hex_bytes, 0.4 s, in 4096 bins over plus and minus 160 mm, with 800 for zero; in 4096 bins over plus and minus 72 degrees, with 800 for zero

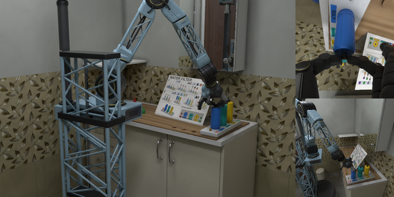R 394 456 1999, 31 77 56, -88 0 48, 12, tips 0 -20 158, 30 94 176, 0 15 159, -30 95 176. Base. Camera 1493, 0 20 98, 100 0 0

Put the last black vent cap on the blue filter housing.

80C7F9801800800800E7B8007D880280080080080083480D800800800800800800
